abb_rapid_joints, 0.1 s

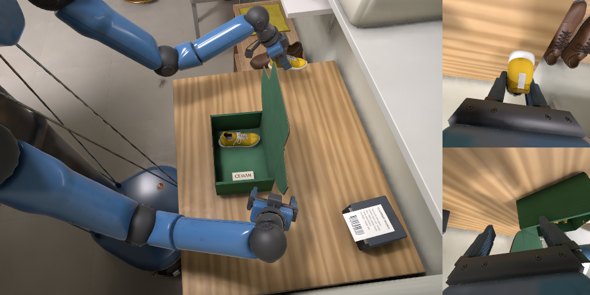R joints 13 20 93 45 -103 -71, 582 -179 110, 22 65 -73, -95 31 -1, 94. L joints 14 28 82 7 -79 -13, 698 343 96, 54 1 -84, -2 100 0, 40. Torso joints 705. Base. Camera 460 -423 868, -2 48 -88, 100 -4 -4
T_ROB_R: MoveAbsJ [13.4,20.3,92.9,44.6,-103.3,-70.8], vmax, fine, tool0;
T_ROB_R: g_MoveTo 93.8;
T_ROB_L: MoveAbsJ [14.1,28.3,82.3,7.2,-79.1,-12.6], vmax, fine, tool0;
T_ROB_L: g_MoveTo 39.6;
Set_torso [704.9];
Set_base [0.0,0.0,0.0];

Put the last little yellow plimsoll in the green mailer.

T_ROB_L: MoveAbsJ [14.0,20.9,95.2,6.7,-84.0,-11.4], vmax, fine, tool0;
T_ROB_L: g_MoveTo 35.3;
Set_base [0.1,0.0,0.0];
